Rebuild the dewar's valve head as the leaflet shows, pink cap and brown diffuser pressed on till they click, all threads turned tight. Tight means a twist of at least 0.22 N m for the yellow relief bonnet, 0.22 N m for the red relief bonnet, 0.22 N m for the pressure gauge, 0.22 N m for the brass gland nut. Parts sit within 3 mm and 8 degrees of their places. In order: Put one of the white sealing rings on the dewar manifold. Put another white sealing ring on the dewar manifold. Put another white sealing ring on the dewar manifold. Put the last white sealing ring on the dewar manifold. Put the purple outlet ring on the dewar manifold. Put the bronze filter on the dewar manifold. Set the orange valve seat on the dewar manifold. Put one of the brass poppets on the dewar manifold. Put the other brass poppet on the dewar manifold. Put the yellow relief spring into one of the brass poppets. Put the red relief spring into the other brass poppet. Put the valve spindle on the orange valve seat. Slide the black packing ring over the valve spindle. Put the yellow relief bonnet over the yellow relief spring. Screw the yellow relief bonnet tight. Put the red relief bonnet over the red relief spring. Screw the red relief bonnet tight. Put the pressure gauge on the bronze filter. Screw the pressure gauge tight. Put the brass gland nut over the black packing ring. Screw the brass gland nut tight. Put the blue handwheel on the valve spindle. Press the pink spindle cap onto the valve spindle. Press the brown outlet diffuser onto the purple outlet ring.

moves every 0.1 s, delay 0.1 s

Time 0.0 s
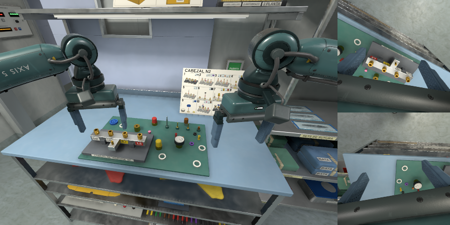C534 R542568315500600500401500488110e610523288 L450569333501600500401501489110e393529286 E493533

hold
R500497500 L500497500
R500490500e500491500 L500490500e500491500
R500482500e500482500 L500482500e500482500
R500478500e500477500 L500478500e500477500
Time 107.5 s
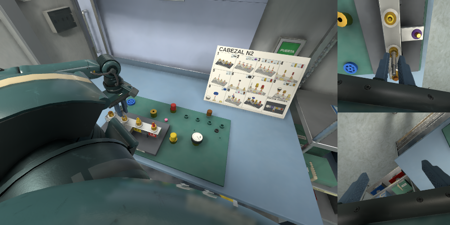C546 R595563245500600500432500574110e613518174 L450612356500600500437500422018e393546309 E547546

L500477500500502500500
L501466500500505500500e499503498
L508466500500508500516
L519476500500511500500
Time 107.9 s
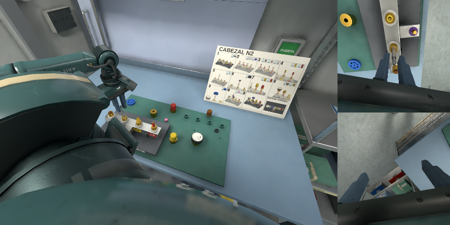C546 R595563245500600500432500574110e613518174 L450602356500600500435500424018e393547308 E547546

L533491500499513500500
L546504499499515500500
L553513498500515500500
L554517498500514500500
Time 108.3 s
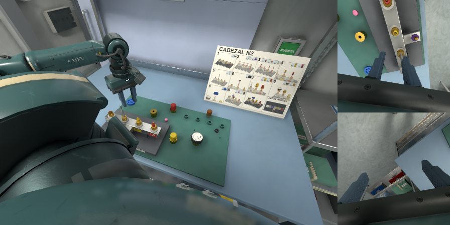C546 R595563245500600500432500574110e613518174 L463597356500600500422500438034e398544318 E547546

L554518499500514499500
L554518499500514499500
L553518499500514499500
L553518498500515500500e549494532
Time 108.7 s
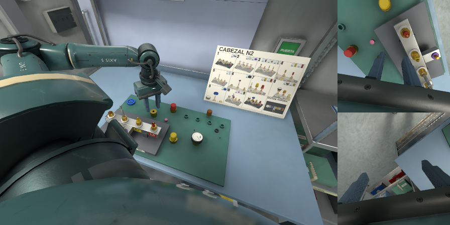C546 R595563245500600500432501574110e613518174 L485604355500600500411500455034e414540335 E547546

L553518498500515500500e552494528
L554518499500514499500e555497525
L554518499500514499500e554500520
L553518498500514499500e555503515
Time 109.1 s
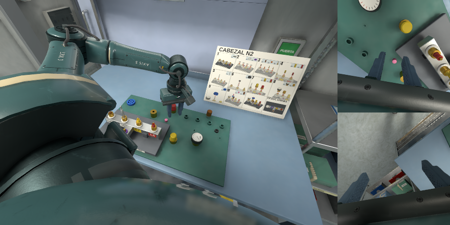C546 R595564245500600500432500574110e613519174 L508612354499600499403499475034e436539348 E547546

L553518498501514499500e556504511
L553517499501514499500
L553517499500514500500
L553518498500515500500
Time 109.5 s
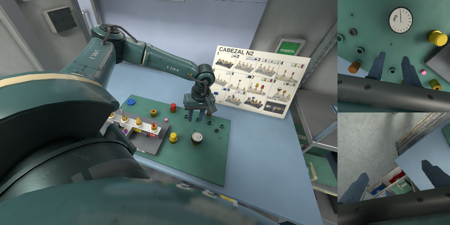C546 R595563245500600500432500574110e613518174 L530619353500600500400500495034e459540353 E547546

L550517498500513499500
L543515498500510499500
L531513499500506499500
L518513500
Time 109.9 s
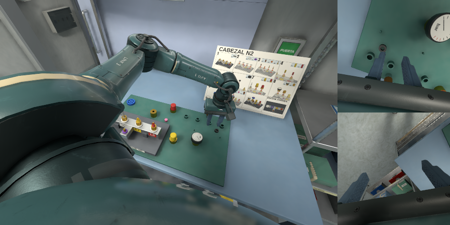C546 R595563245500600500432500574110e613518174 L551626353500600500401500513034e481545350 E547546

L508510501
L502505500501500500500
hold
hold
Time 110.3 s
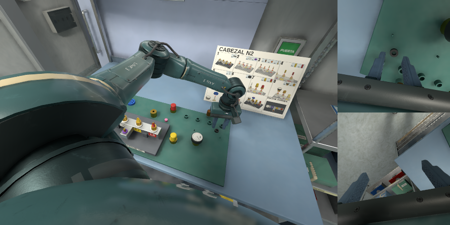C546 R595563245500600500432500574110e613518174 L556631352500600500401500516034e486548348 E547546

hold
L500505501
L500510501
L500513500
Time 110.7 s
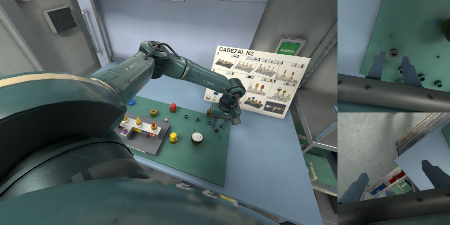C546 R595563245500600500432500574110e613518174 L556632353500600500401500516034e486548348 E547546

L500514500
L500511500
L500508500
L500504500
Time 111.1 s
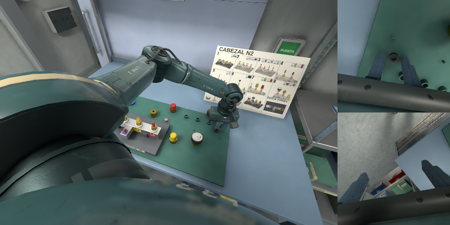C546 R595563245500600500432500574110e613519174 L556637353500600500401500516034e488551348 E547546

hold
hold
L500500500500500500478
hold
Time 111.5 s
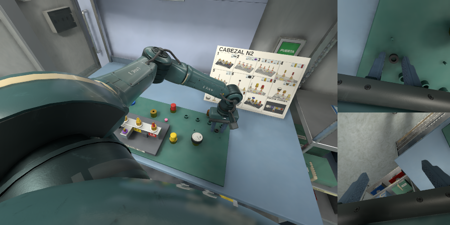C546 R595563245500600500432500574110e613518174 L556638353500600500401500516034e488552347 E547546

hold
hold
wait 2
L500495500500499500493
L499488500500496500504
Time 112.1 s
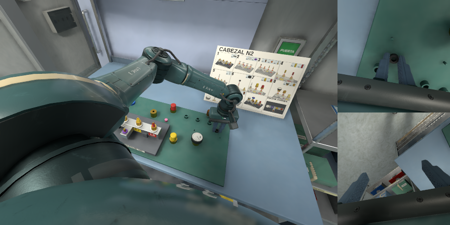C546 R595563245500600500432500574110e613518174 L556638353500600500401500516018e488552347 E547546

L491480501500492500500
L476477501500488500500
L461476501500486500500
L452479501499486500500
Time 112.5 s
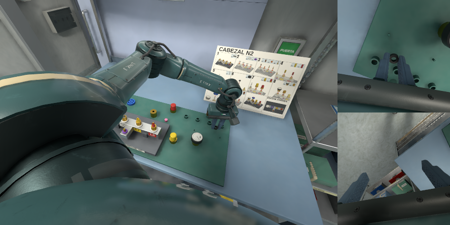C546 R595563245500600500432500574110e613518174 L551630353500600501400500505018e482548350 E547546

L448481502499486500500e446485506
L447481502500485500500e447485502
L447481501500485501500
L447481501500486501500
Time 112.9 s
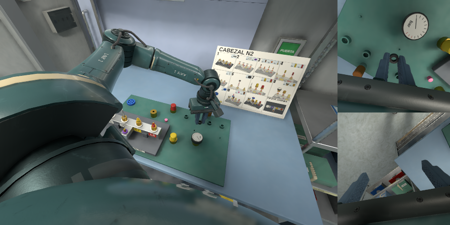C546 R595563245500600500432500574110e613519174 L531622353501600500401501484018e460541353 E547546

L447482502499486501500
L448482502499486500500
L448481502500486500500
L448481502500486501500
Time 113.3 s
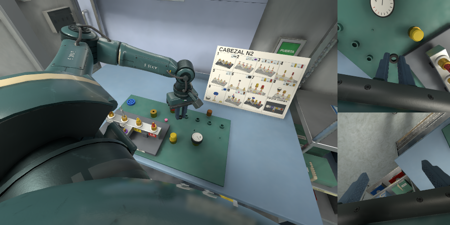C546 R595563245500600500432500574110e613519174 L508614354501600500407501464018e436539348 E547546

L448481502500485501500
L447481501500485501500
L447481501500486501500
L447482501499486501500
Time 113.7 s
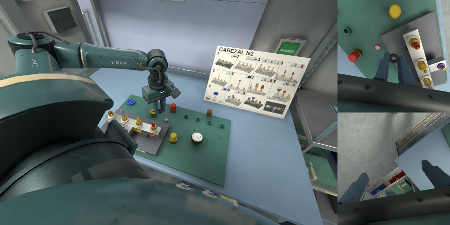C546 R595563245500600500432500574110e613519174 L486606355501600500416501445018e414540336 E547546

L448482502499486500500e466514460
L448481502500486500500e468514458
L452483501500487501500e477511464
L458486501500490501500e482507469
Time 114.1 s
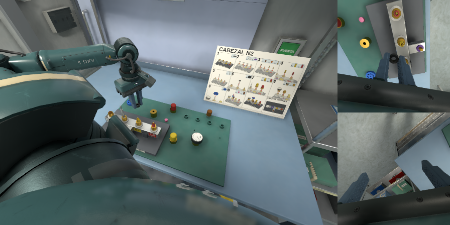C546 R595563245500600500432500574110e613519174 L465598355501600500429501429018e399545319 E547546

L469493502500494501500e487505477
L480502501e493504486
L491505501
L497504500500500500500
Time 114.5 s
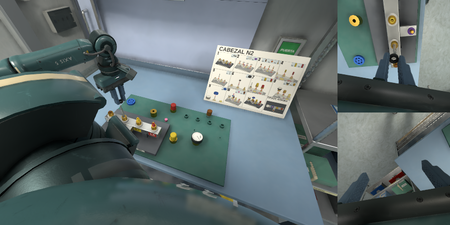C546 R595563245500600500432500574110e613518174 L451595356500600500437500423018e393547309 E547546

hold
L500500500
hold
L500502500
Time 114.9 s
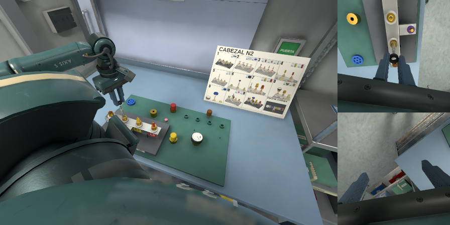C546 R595563245500600500432500574110e613519174 L450596356500600500437500423018e393548308 E547546

L499505500
L499508500
L499509500
L500510500
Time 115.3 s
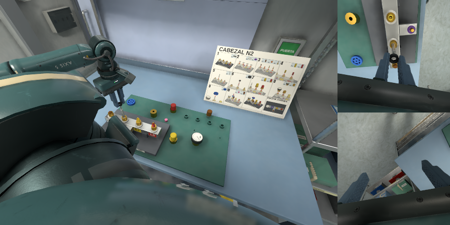C546 R595563245500600500432500574110e613519174 L450598356500600500437500423018e393547308 E547546

L500510500
L500510500
L500509500
L500509500
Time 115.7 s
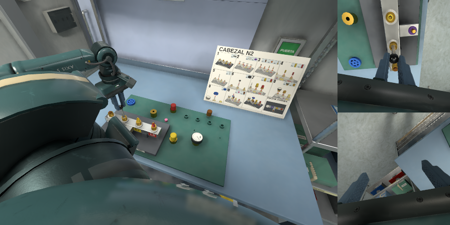C546 R595563245500600500432500574110e613519174 L450603356500600500437500423018e393547307 E547546

L500507500
L500504500
L500502500
hold
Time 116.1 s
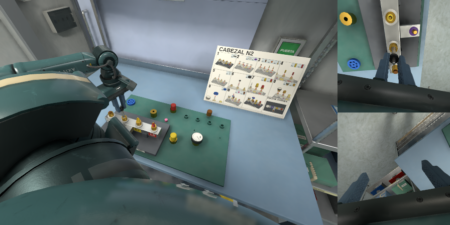C546 R595563245500600500432500574110e613519174 L450605356500600500437500423018e393547308 E547546

hold
hold
L500507500
L500514500e501503501
L500520500
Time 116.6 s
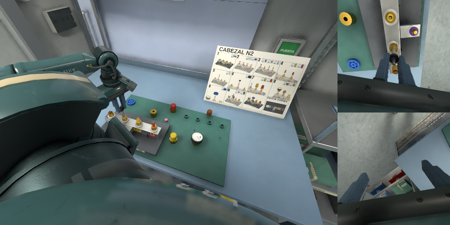C546 R595563245500600500432500574110e613518174 L450606356500600500437500423018e393546308 E547546

L500522499
L500519499
L500513500500500500511
L500506500
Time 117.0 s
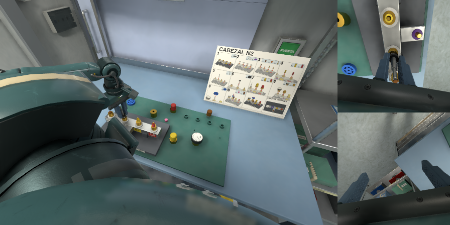C546 R595563245500600500432500574110e613519174 L450615356500600500437500422018e393547309 E547546

hold
hold
L500498500
L500492501
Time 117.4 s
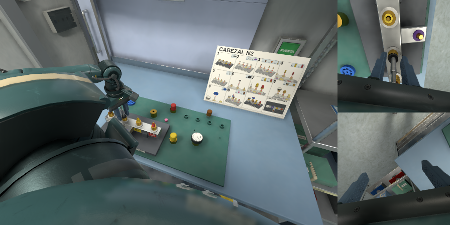C546 R595563245500600500432500574110e613519174 L450616356500600500437500422029e393546309 E547546

L500483501
L500471500e498505495
L501461500
L504460499
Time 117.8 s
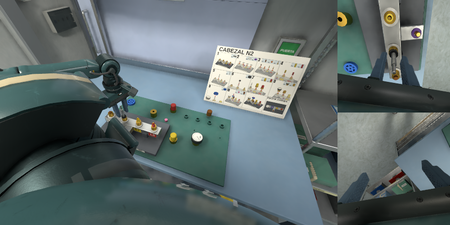C546 R595563245500600500432500574110e613519174 L450609356500600500437500423029e393547308 E547546

L508468498500500500514
L520484494
L532498490
L543509487
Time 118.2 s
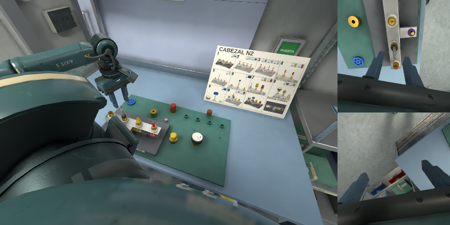C546 R595563245500600500432500574110e613518174 L453596355500600500437500423043e394546310 E547546

L547513486
L549515485
L549517485
L549519485
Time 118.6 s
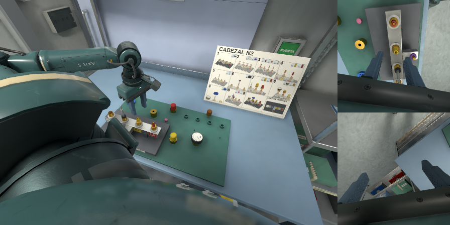C546 R595563245500600500432500574110e613518174 L472601349499600500437500423043e402543323 E547546

L548521486
L544525487
Re500500500 L540529487e544496530
L533529489
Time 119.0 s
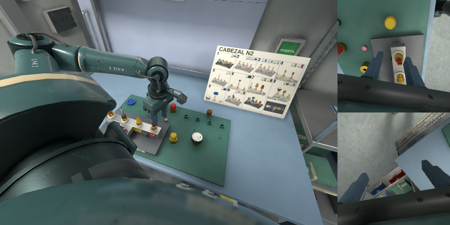C546 R595563245500600500432501574110e613518174 L492610343499600500437499422043e419540339 E547546

L526525493
L515521495
L507515498
L502508500
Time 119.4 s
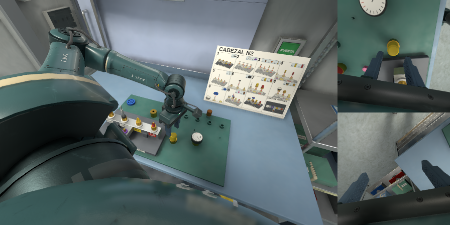C546 R595563245500600500432500574110e613518174 L503621339499600500437499422043e433540347 E547546

L501502500
hold
hold
hold
L500507500
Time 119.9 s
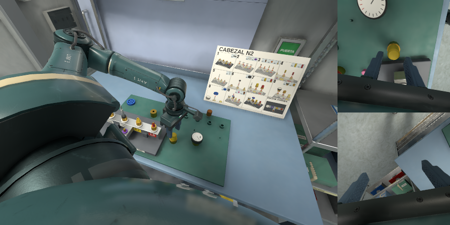C546 R595563245500600500432500574110e613519174 L504623339500600500437499422043e434541347 E547546

L500514500
L500519500
L500520500
L500517500
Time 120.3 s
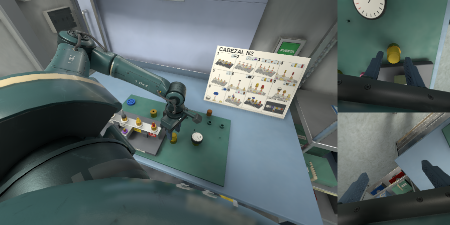C546 R595563245500600500432500574110e613519174 L504627339500600500437499422043e436542348 E547546

L499511499500500500473
L500505500
L500502500
hold
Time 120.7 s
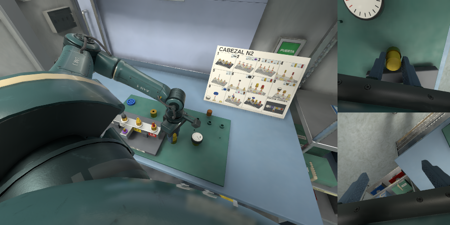C546 R595563245500600500432500574110e613519174 L504632339500600500437499422028e438544348 E547546

L500499500500499500500
L500494500500490500500
L499486501501479500500
L495475502501465500500e485493495
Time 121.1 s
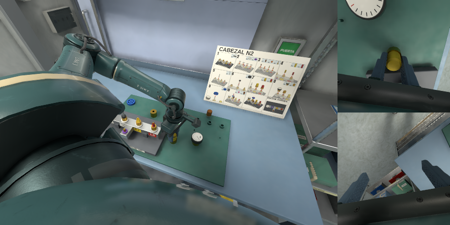C546 R595563245500600500432500574110e613518174 L504632339500600500441499419027e437544348 E547546

L491466503501455499500e479490492
L486460504500450500500e473490489
L482458505500449500500e471494485
L480460505500449500500e470496484
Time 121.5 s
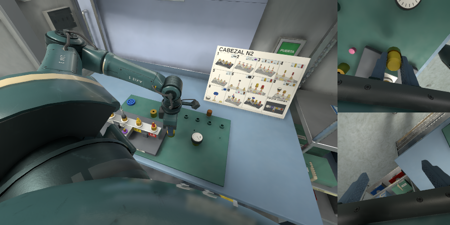C546 R595563245500600499432500574110e613519174 L500619340500600500497500400027e429540345 E547546

L479464505500449500500
L480472506500449500500
L479481506500449501500
L472491508500450501500
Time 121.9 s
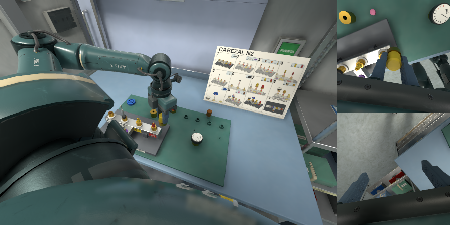C546 R595563245500600500432500574110e613519174 L492604342501600500565499424027e417540338 E547546

L464498510501450500500
L458501511501449500500e468510466
L459502511500451501500e471510468
L467507509500460501500e480507475
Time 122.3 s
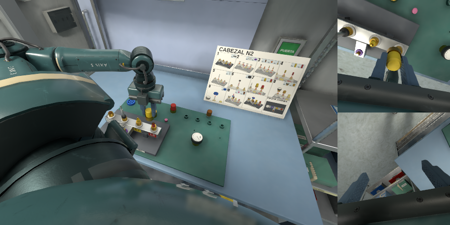C546 R595563245500600500432500574110e613519174 L477602346501600500599499487027e405542327 E547546

L476512507500471501500e488504483
L487513503500484500500
L494511501
hold
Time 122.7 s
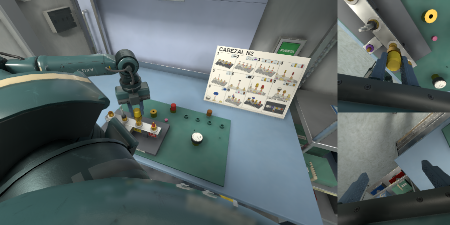C546 R595563245500600500432500574110e613519174 L467606349500600499595500531027e399544319 E547546

L500502500
hold
hold
L500503501
L500506502
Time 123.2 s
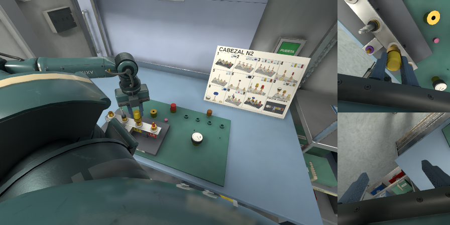C546 R595563245500600500432500574110e613519174 L467608349500600500595500532027e399544319 E547546

L500507501
L500506499
L501505498
L501504499
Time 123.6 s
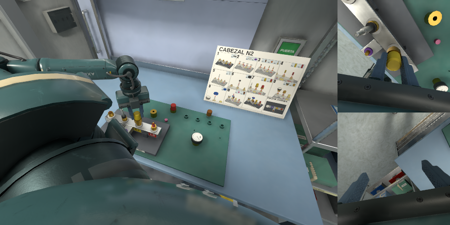C546 R595563245500600500432500574110e613519174 L466610350500600499595500532027e399544319 E547546

hold
hold
hold
L500503500
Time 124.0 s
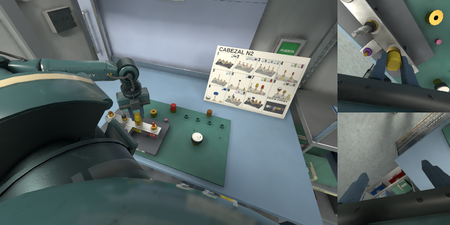C546 R595563245500600500432500574110e613519174 L467612349500600500595500532027e399544319 E547546

L500506500
L500506500
L500504500501504500500
L500502500500525500500
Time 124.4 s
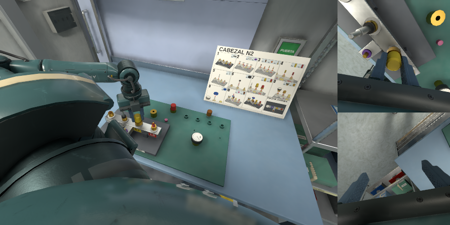C546 R595563245500600500432500574110e613519174 L467614349501600500595499531028e399543320 E547546

L500502500500547500500e502500501
L500502500499559500500
L500502500499562500500
L500502499499562501500e500499501
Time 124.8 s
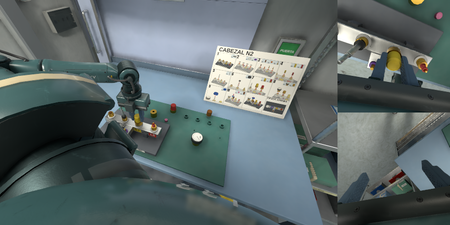C546 R595563245500600500432500574110e613519174 L467614350501600500594500467027e399543320 E547546

L500502499499562501500
L500502500499562500500
L500502500499563500500e501499501
L500502500499562501500
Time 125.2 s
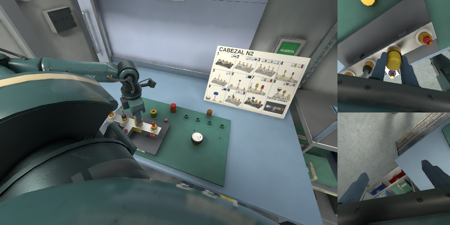C546 R595563245500600500432500574110e613519174 L467614350501600500534500406027e399542320 E547546

L500502500499562501500
L500502500499563500500e502500501
L500502500499563500500
L500502499499563500500
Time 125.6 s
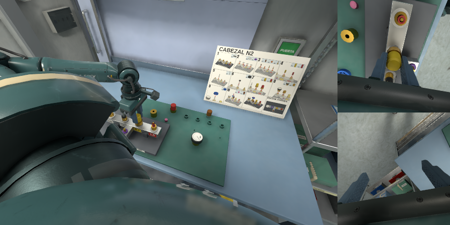C546 R595563245500600500432500574110e613518174 L467614350500600501448501414027e400541320 E547546

L500502499498562501500e502499502
L500502499498562501500
L500501500498562501500
L500501500499563501500e501499501
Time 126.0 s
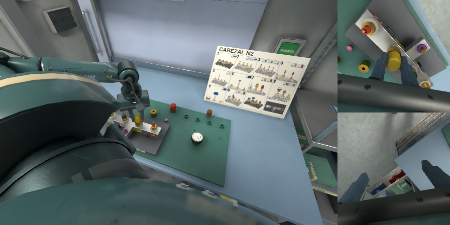C546 R595563245500600500432500574110e613519174 L467614350501600501401501485027e400541320 E547546

L500501500499563501500
L501501500499562501500
L501502500499553501510e502500502
L501502500499512501509
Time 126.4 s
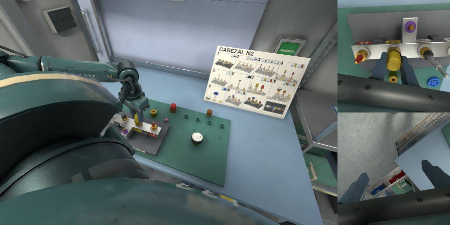C546 R595563245500600500432500574110e613519174 L467614350501600500426500567027e400540320 E547546

L500501500500468501500
L500500500500444501500
L499500499501439500500e500503498
L500500500501438500500
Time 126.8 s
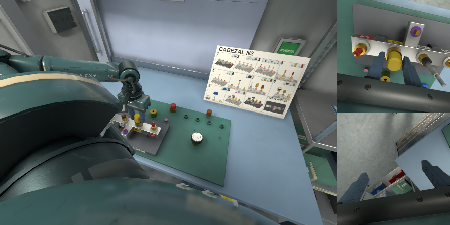C546 R595563245500600500432500574110e613518174 L467614349500600500404500529036e400540321 E547546

L500500500501438500500
L500500500500438500500
L500500500501438500500e500503498
L500500500501438500500
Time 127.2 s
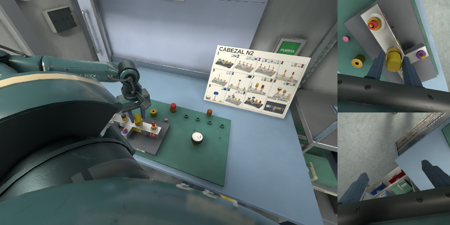C546 R595563245500600500432500574110e613518174 L467614349500600500417500444036e400540321 E547546

L500500500501438500500
L500500500500438500500e499501499
L500500500501438500500
L500500500501437500500
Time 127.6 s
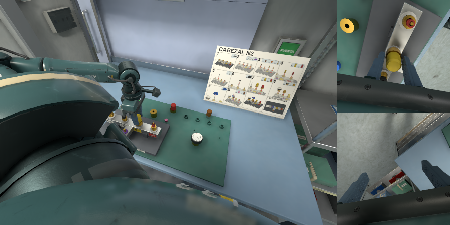C546 R595563245500600500432500574110e613519174 L467614349500600500491500400036e400542321 E547546

L500500500501438500500e500503499
L500500500501438500500
L500500500501438500500
L500500500501439500500e500503499
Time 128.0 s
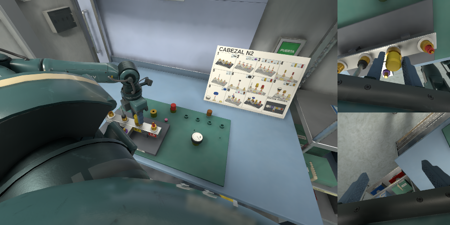C546 R595563245500600500432500574110e613518174 L467614349500600500572500431036e400542320 E547546

L500500500500438500500
L500500500500438500500
L500500500501438500500
L500500500501438500500e500502499
